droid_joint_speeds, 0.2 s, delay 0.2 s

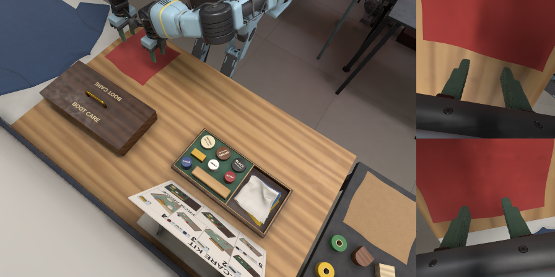R joints 106 61 -105 132 -103 78 -16, 346 -255 86, 0 0 -100, 100 -4 0, 45. L joints 117 -3 -113 99 95 -65 7, 357 -76 86, 0 0 -100, -100 4 0, 45. Torso joints 465. Base. Camera 918 510 969, -37 -19 -91, -57 82 6

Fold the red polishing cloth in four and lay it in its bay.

[0.00, 0.00, 0.00, -0.02, 0.01, -0.01, -0.02, 0.59, -0.01, -0.01, 0.00, -0.03, 0.01, -0.01, -0.02, 0.59, 0.000, 0.000, -0.021, 0.00]
